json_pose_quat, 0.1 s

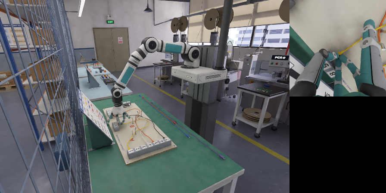R 672 -32 843, 0 0 -100, -14 99 0, 4, tips 0 -9 143, 98 -32 141, 9 8 145, -3 8 143, -86 -28 146. Base. Camera 883 987 1443, -36 -86 -36, -92 40 -4
{"arm": {"position": [0.672, -0.032, 0.843], "rotation": [0.000, 0.071, -0.997, 0.001], "gripper": 0.004, "thumb": [0.000, -0.009, 0.143], "index": [0.098, -0.032, 0.141], "middle": [0.009, 0.008, 0.145], "ring": [-0.003, 0.008, 0.143], "little": [-0.086, -0.028, 0.146]}, "base": [0.000, 0.000, 0.000]}

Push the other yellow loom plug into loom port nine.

{"arm": {"position": [0.672, -0.031, 0.843], "rotation": [0.000, 0.073, -0.997, 0.001], "gripper": 0.019, "thumb": [0.000, -0.018, 0.141], "index": [0.099, -0.032, 0.141], "middle": [0.013, 0.014, 0.145], "ring": [-0.007, 0.014, 0.143], "little": [-0.084, -0.028, 0.147]}}
